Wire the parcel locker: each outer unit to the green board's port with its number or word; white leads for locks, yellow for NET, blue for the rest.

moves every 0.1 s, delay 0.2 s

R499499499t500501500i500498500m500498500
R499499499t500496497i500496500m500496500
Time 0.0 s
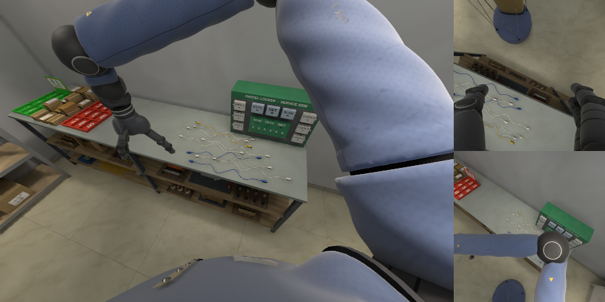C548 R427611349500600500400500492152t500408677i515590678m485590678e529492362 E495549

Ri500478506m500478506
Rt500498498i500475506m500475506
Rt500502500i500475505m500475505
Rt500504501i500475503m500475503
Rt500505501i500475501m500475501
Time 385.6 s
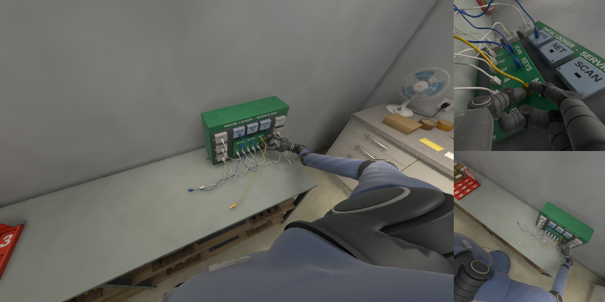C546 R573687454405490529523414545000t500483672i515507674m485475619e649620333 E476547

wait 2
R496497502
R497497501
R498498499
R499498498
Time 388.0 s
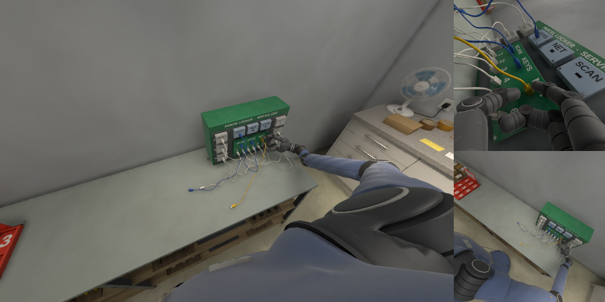C547 R574687452405489530524414545000t500472670i515513678m485475619e651619330 E476547

R521497471
R527496463
R529495458502499500500e516497477
R528493455504497500500e514496479
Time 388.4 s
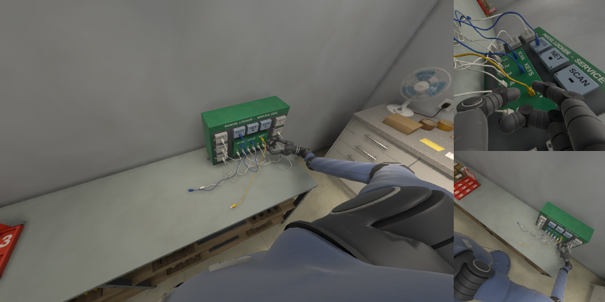C547 R583687441405490530524414545000t500472670i515513678m485475619e659615322 E476547

R525492455506495499500e512498481
R522492457509493498500
R519492458512491497500
R516491460514489496500
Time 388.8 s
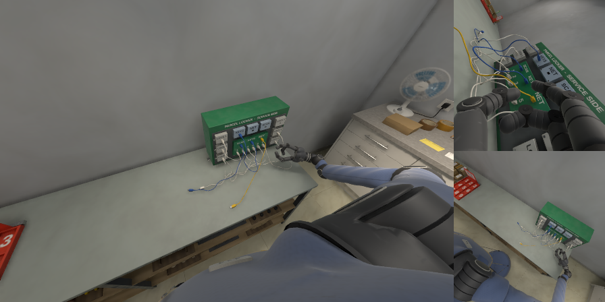C547 R594685423404490525519410539000t500472670i515513678m485475619e667609315 E476547

R513491460515488495500
R509492460516488495500
R504493460516487495500
R496495460516487495500
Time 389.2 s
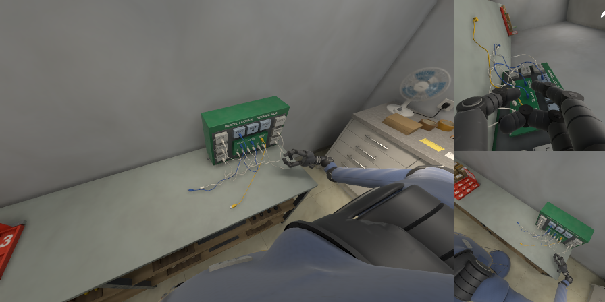C547 R600682408401493511509403524000t500472670i515513678m485475619e670604313 E476547

R490496462515488496500
R487497469513489496500
R485498475511491496500
R484499479509492497500
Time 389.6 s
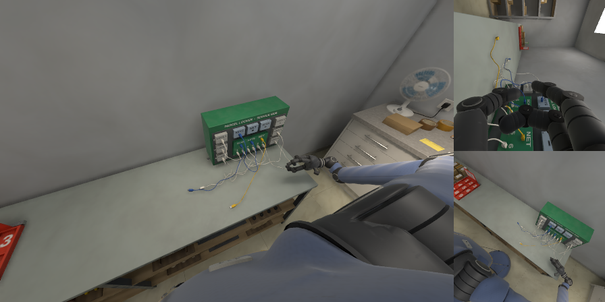C547 R599682390400500493500400502000t500472670i515513678m485475619e674589317 E476547

R484500481508493497500
R485501484508494497500e502479507
R485500486508494496500e502478505
R485501485507494496500e501481505
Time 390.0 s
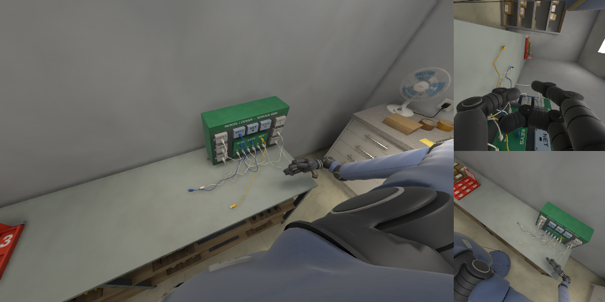C547 R594682383401504485497400491000t500472670i515513678m485475619e675581321 E476547

R484500486508494496500e500483505
R482501486509494496500e501485503
R480501485509493496500e501488502
R479501484509493495500
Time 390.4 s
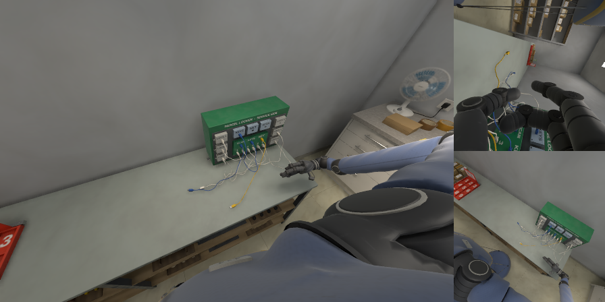C547 R586684377403511477494403478000t500472670i515513678m485475619e676569323 E476547

R474500481511492495500
R470498479513490494500
R467496477514489494500
R466493475515488494500
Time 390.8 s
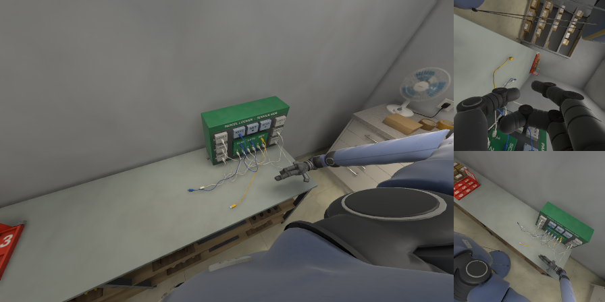C547 R577685370406519470492407465000t500472670i515513678m485475619e676566323 E476547

R466490474516488494500
R467487473516488494500
R469484473515489494500
R470481473515489494500
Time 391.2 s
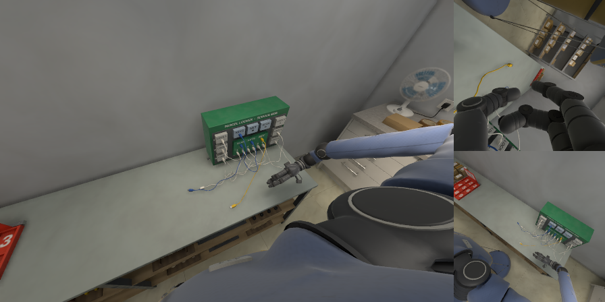C547 R564683360414534462493417444000t500472670i515513678m485475619e677563323 E476547

R471478474515489494500
R472476474515488495500
R472476473514488495500
R472477473514489495500
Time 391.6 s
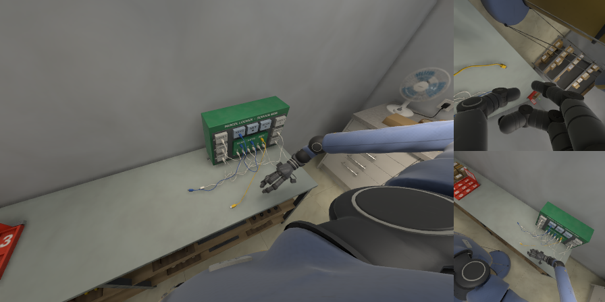C547 R550674347425551458498434425000t500472670i515513678m485475619e678558321 E476547

R471481475515489495500
R469487477515489495500
R468500482513490495500
R468513488511492496500
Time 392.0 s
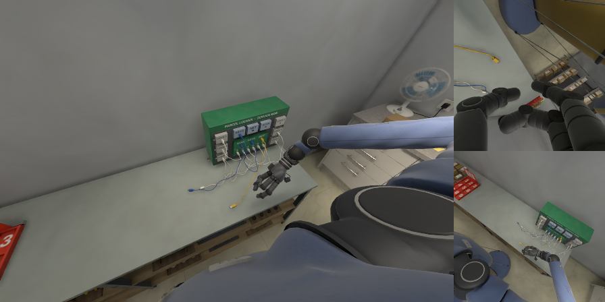C546 R540668338435564459506450414000t500472670i515513678m485475619e678557322 E476547

R471527496508494497500
R475537503506496498500
R480544509504498499500
R485548512e478526522
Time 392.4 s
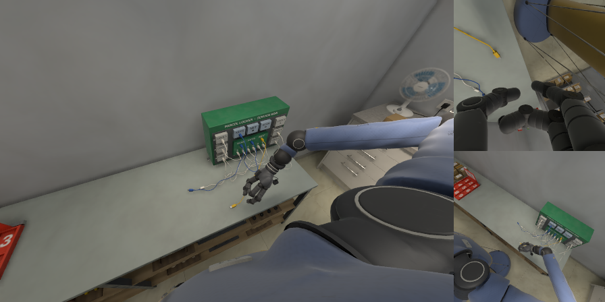C547 R527678336444573462514463408000t500472670i515513678m485475619e669569336 E476547

R488549514
R490548516
R492544514
R493538513
